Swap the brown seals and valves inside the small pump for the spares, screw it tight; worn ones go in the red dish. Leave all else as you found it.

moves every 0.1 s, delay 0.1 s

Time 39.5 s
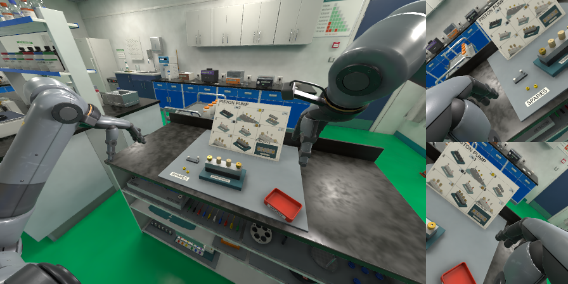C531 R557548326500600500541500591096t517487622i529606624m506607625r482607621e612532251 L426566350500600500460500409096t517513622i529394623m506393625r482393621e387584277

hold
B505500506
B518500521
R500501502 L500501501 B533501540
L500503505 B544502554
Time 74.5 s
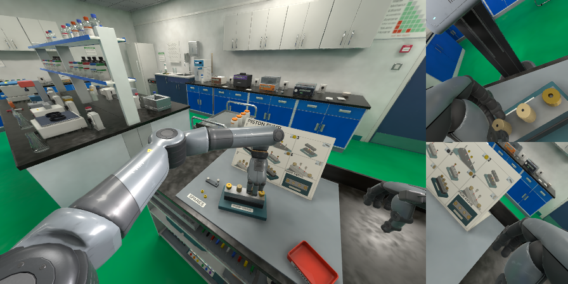C531 R611588305500600500541500591057t517510624i527583625m506584625r484584621e621536196 L539615348501600509514491599013t516470623i525440625m506440624r487459560e470551329

L500500500499446499500r500499498
L499500500500447499500
L499501500500447500500e458485498
L499501501499446500500t504481494r500499499
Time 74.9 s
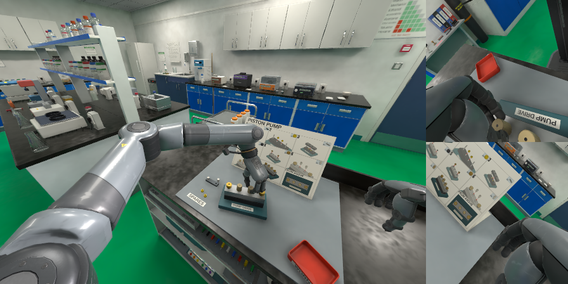C531 R611587305500600500541500591057t517510624i527583625m506584625r484584621e621536196 L540614347495600508439491579013t516470623i525440625m506440624r487459558e452547331

L499502501499449499500
L498502501500455499500e480472492
L498502501500460499500
L499502501500462499500
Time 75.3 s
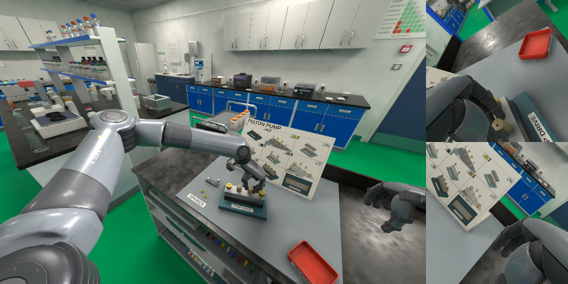C531 R611588305500600500541500591057t517510624i527583625m506584625r484584621e621536196 L540616347491600503404491525013t516469623i525440625m506440624r487458557e440539329

L498502501499464500500
L498502500499465500500e493499498
L498503500499462500500e489522503
L498503500499455500500
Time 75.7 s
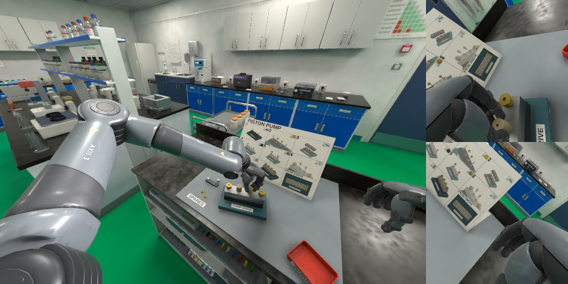C531 R611588305500600500541500591057t517510624i527583625m506584625r484584621e621536196 L540616347492600497407491464013t517469623i525439625m506440624r486458557e437532326

L498503500499450501500
L498502500500447501500
L499502500500446501500
L499501501500446501500e534505506
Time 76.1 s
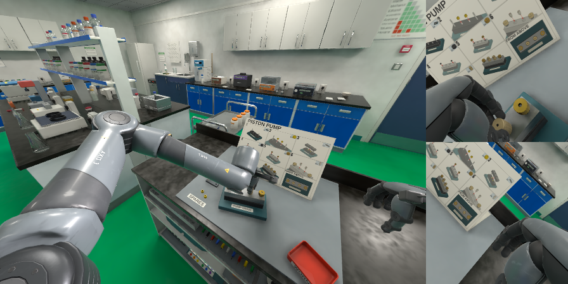C531 R611588305500600500541500591057t517510624i527583625m506584625r484584621e621536196 L540615348497600492458492410013t517469623i525439625m506440624r486458557e440539329

L499500501500452500500t501490497i500506498m500505498
L499500500500461501500t500499500i500499500m500499500e528503502
L499500500499475501500t500501500
L500500500500490500500t500501500i500498500m500498500
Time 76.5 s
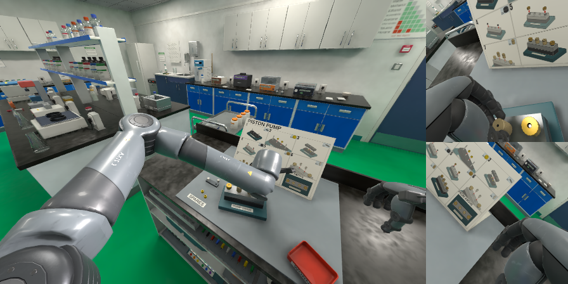C531 R611588305500600500541500591057t517510624i527583625m506584625r484584621e621536196 L540615348502600492521491403016t517471624i525438625m506440624r486458557e453542330

L500500500500498500500t501501500i500498500m500498500
Lt501502500i500497500m500497500
Lt500504500i501494500m500494500r500501504
L500500500500502500500r500501505
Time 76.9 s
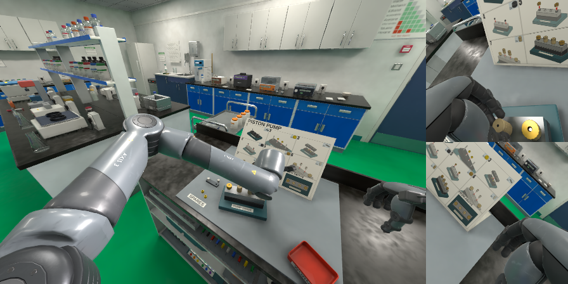C531 R611588305500600500541500591057t517510624i527583625m506584625r484584621e621536196 L540615348503600492526491404021t517473624i525436625m506437624r487458557e456542330

L500500500500513500500t500501500i500497500r500501505
L500501500501527500500t500499500r500501505e481495499
L499500499501540500500m500499500r500501505
L499498499500549500500
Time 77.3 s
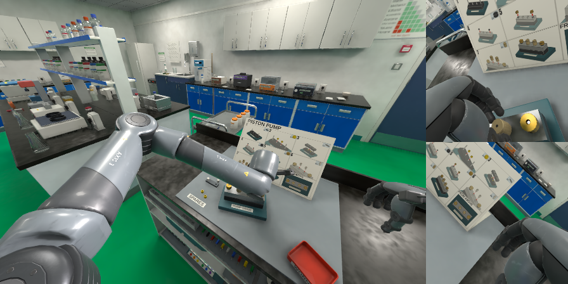C531 R611588305500600500541500591057t517510624i527583625m506584625r484584621e621536196 L540615348500600492498492400027t517475624i525432625m506432624r487460564e451541330

L499499499500553500500e464496494
L499499499500553499500
L499498498500550499500
L500498499500547499500e490488495
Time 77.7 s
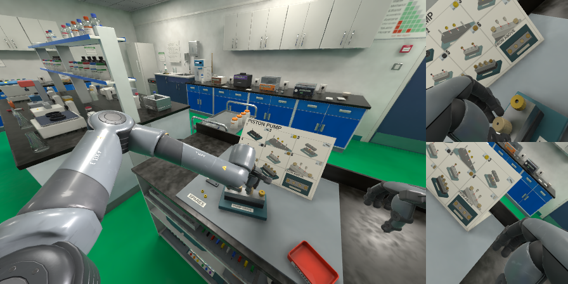C531 R611587305500600500541500591057t517510624i527583625m506584625r484584621e621536196 L540615347493600494429491431027t517475624i525432625m506432624r487460566e438539328

L500499500500543499500
L501498501501539499500
L500499500501538500500
L500500499501540500500e504520505
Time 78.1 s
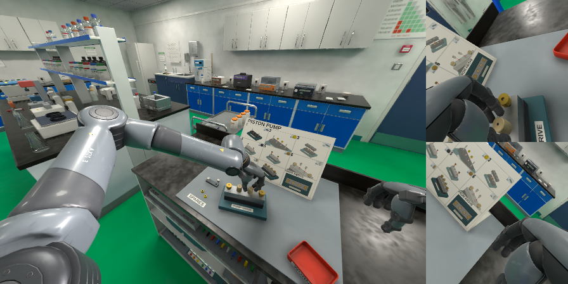C531 R611588305500600500541500591057t517510624i527583625m506584625r484584621e621536196 L539615347491600499401491487027t517475624i525432625m506432624r487460566e435536327

L499500498500542500500e507537508
L498500499500546501500
L499500499500550501500
L501499499500552501500
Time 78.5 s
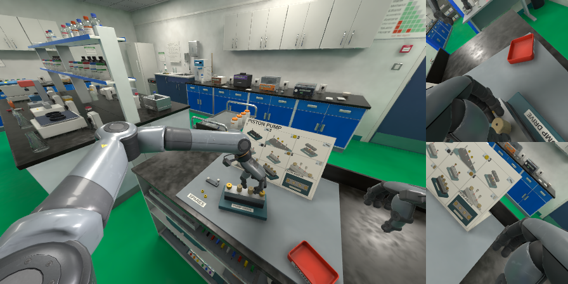C531 R611587305500600500541500591057t517510624i527583625m506584625r484584621e622536196 L539614347493600505414491550027t517475624i525432625m506432624r487460566e439547329

L501499499500553501500e543513504
L500499499501554500500
L499501500501554500500e546500499
L498503501501554501500t500496500i500505500m500504500
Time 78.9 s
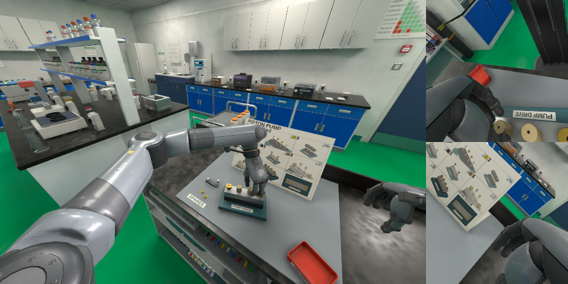C531 R611588305500600500541500591057t517510624i527583625m506584625r484584621e621536196 L540615347500600508476492597027t517475624i525432625m506432624r487460566e455554331

L499502502502554501500t500495500e540498494
L499502502502550501500i499505500m500505500
L499500502502541501500t499501500i499505500m500505500e523494494
L499499501502529501500i499505500m500505500e515489496
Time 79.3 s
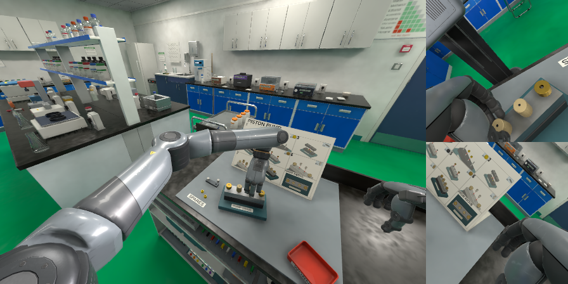C531 R611588305500600500541500591057t517510624i527583625m506584625r484584621e621536196 L539615348506600507543491590019t517471624i525436625m506436624r487460566e472553329

L499499501502515501500m500505500
Lt500495499i500503499m500501499
Lt501490498i500505498m500502498r500500498
Lt501486497i500506498m500504498r500500497
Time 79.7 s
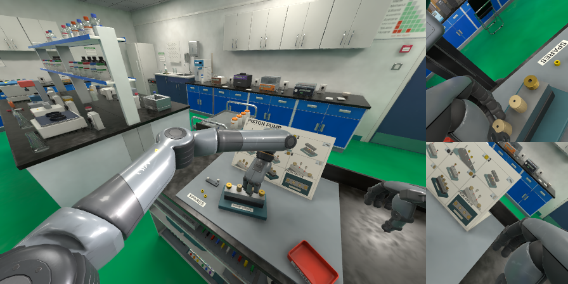C531 R611587305500600500541500591057t517510624i527583625m506584625r484584621e621536196 L539614348507600506565491575017t516473624i525439625m506440625r487460566e475550328

Li499507498m500505498r500500497
L500499501500499501500t502487496i499508497m500506497r500500497
L500499500500488500500m500507497r500500497
L500500499500474500500r500500497e491498503
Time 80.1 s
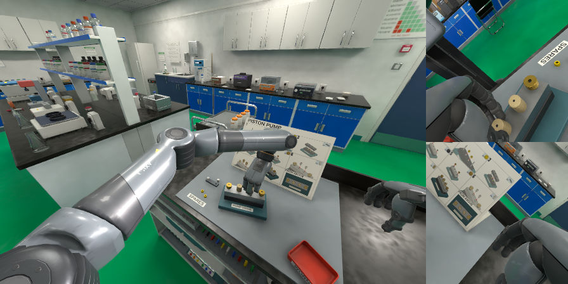C531 R611587305500600500541500591057t517510624i527583625m506584625r484584621e621536196 L539614348505600507563491577014t516470623i525440625m506439624r487460562e476550328

L500499499500461500500t502485496i499509497r500500497
L500499499500451500500t502486496i499508497
L500499499499447499500t503484495i499509497m500508497r500499498e463496507
L500499499499447499500t503482494i499510496m500509496r500499498
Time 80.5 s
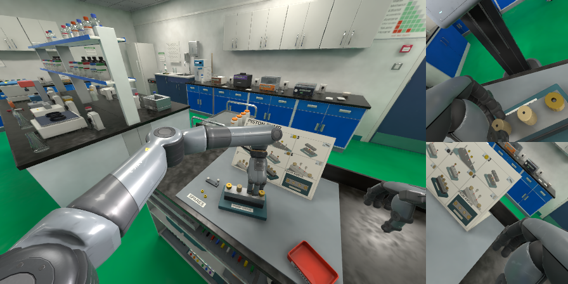C531 R611588305500600500541500591057t517510624i527583625m506584625r484584621e621536196 L539615348500600509506491599014t516470623i525440624m506439624r487460559e468550330

L500500499499446499500t503481494
L500500500499446499500r500499499e458487500
L499500500499446499500
L499501500500447499500
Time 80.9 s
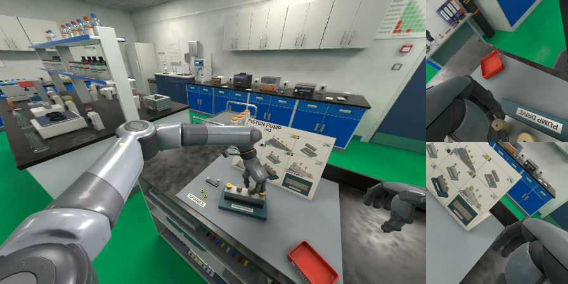C531 R611588305500600500541500591057t517510624i527583625m506584625r484584621e621536196 L540615347494600507432491573013t516469623i525440624m506439624r487458557e451546331

L499501500500452499500e473475492
L499501501499457499500e486468491
L499501501499460499500
L499501501500464500500
